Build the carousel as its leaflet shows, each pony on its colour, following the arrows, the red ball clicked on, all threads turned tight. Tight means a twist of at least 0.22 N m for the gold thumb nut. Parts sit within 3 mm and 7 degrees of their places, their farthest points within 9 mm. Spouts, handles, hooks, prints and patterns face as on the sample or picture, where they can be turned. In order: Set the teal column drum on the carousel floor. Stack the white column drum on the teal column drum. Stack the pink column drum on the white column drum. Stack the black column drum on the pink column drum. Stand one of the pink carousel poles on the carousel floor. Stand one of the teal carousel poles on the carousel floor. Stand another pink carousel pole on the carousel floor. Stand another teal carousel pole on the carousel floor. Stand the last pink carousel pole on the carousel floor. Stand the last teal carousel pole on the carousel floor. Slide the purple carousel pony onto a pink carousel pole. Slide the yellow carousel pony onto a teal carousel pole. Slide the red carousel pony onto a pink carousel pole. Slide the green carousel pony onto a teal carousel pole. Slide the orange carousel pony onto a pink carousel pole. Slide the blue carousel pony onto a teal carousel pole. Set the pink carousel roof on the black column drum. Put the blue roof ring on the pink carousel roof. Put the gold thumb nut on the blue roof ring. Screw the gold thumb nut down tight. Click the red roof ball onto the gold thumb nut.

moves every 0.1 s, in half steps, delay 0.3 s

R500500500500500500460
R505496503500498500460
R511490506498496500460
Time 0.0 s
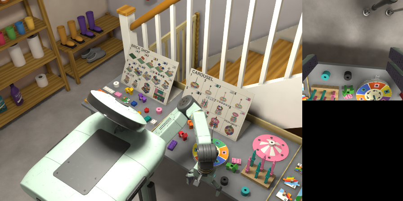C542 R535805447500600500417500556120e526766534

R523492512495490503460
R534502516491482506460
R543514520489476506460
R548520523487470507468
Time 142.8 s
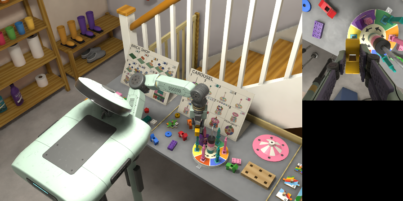C542 R539807536500600500599500483023e465766585

hold
hold
R500508502
R502516502
R502524502
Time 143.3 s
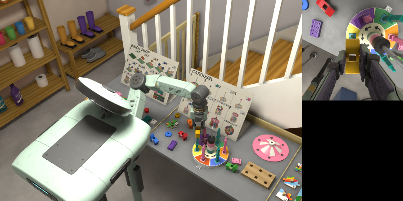C542 R539808536500600500599500483023e465766585

R500526500
R498528500
R500528500
R500528500
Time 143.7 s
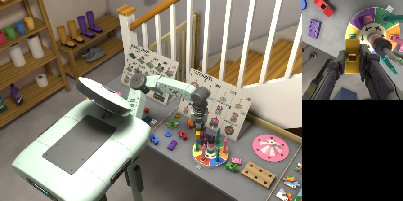C542 R539812536500600500599500483023e465767585

R500530500
R500540500
R500550500498500500500
R500552500
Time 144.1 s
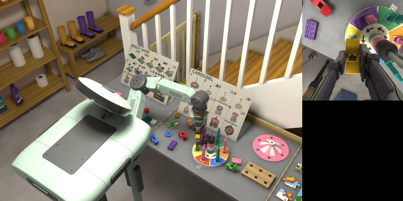C542 R539818536500600500599500483023e465770586

R500548500e504526509
R500536500e504522507
R500522500
R500508500
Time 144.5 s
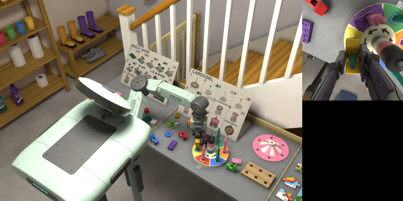C542 R539828536499600499599500483023e465774588

R500504500
hold
hold
R500504500500500500512
hold
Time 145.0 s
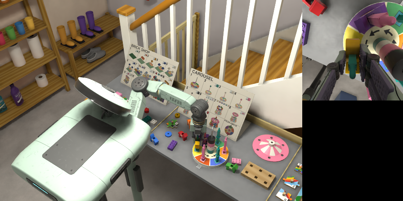C542 R539831536500600499599500483023e466776589

hold
hold
hold
hold
hold
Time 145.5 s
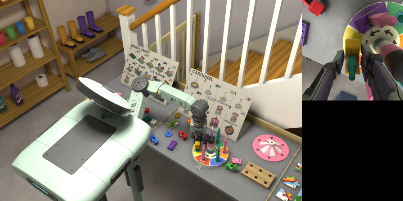C542 R539831536500600500599500483036e466776589

hold
R500486500
R500468500
R498438500
R497418505500498500506
R485412517500494500500
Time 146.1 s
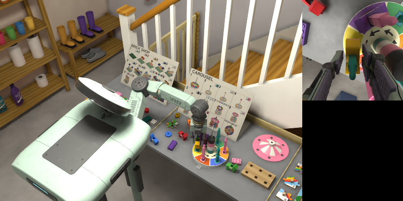C542 R539829536500600499599500483036e465775588

R472420532500490502500e462474495
R455438550500486502500e442488504
R442460565500484500500e422500508
R428482578500482500500e404514511
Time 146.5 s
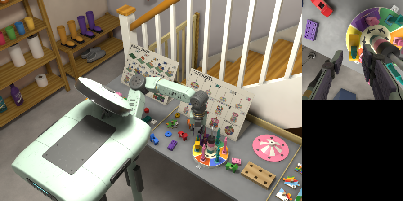C542 R537813539500600499599500486041e460768586

R423498583500480500500e400526510
R423512585500480502500
R422520587502482502500
R423522583502482502500e399516486
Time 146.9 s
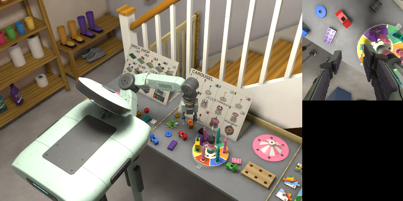C542 R524806553500600499600500498042e442770588

R421522585500482500500e394504472
R425522583500482500500e411512473
R423524585500480502500e414506466
R423526585502480502500e421498461
